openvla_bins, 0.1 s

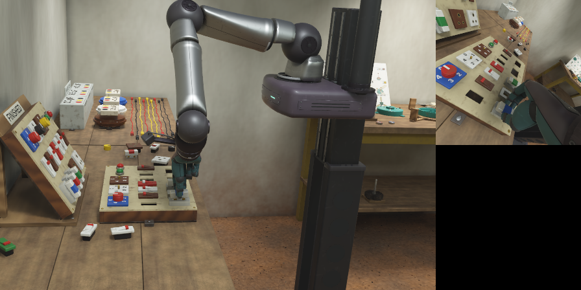R -105 122 1271, -7 96 29, -16 -29 94, 13, tips 13 32 124, 19 60 125, 1 60 124, -10 43 56, -22 42 51. Base. Camera 559, 6 -96 -28

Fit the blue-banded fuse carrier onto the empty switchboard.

128 129 129 128 128 128 0 128 128 128 128 128 128 128 128 128 128 128 128 128 128 127 128 128 128
